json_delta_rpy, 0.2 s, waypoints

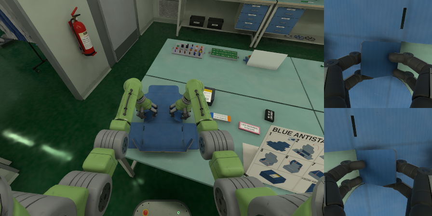R 618 -91 878, 0 28 -96, 2 96 28, 29, tips 19 -29 131, 18 16 129, -18 13 127, -18 -40 134. L 620 75 879, -1 -28 -96, 1 96 -28, 25, tips 19 25 128, 18 -16 129, -18 -12 127, -18 37 134. Base. Head 0 52. Camera 111 0 1601, 62 0 -79, 0 -100 0

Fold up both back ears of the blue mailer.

{"right": {"position": {"x": 0.1, "y": 1.0, "z": 11.9}, "rotation": {"roll": 0.2, "pitch": 0.1, "yaw": 0.3}, "grip": 0.14, "thumb": {"thumb_x": -1.0, "thumb_y": 4.6, "thumb_z": -0.4}, "index": {"index_x": 0.0, "index_y": -5.6, "index_z": -3.5}, "middle": {"middle_x": 0.0, "middle_y": -2.6, "middle_z": -1.9}, "ring": {"ring_x": 0.0, "ring_y": 28.2, "ring_z": -10.5}}, "left": {"position": {"x": 0.1, "y": -1.1, "z": 10.9}, "rotation": {"roll": -0.2, "pitch": 0.1, "yaw": -0.5}, "grip": 0.10, "thumb": {"thumb_x": 0.0, "thumb_y": -4.8, "thumb_z": -0.6}, "index": {"index_x": 0.0, "index_y": 6.4, "index_z": -3.9}, "middle": {"middle_x": 0.0, "middle_y": 2.7, "middle_z": -2.0}, "ring": {"ring_x": 0.0, "ring_y": -30.5, "ring_z": -11.5}}, "base": {"forward": -0.1, "left": 0.0, "turn_left": 0.0}, "head": {"pan": 0.1, "tilt": 0.0}}
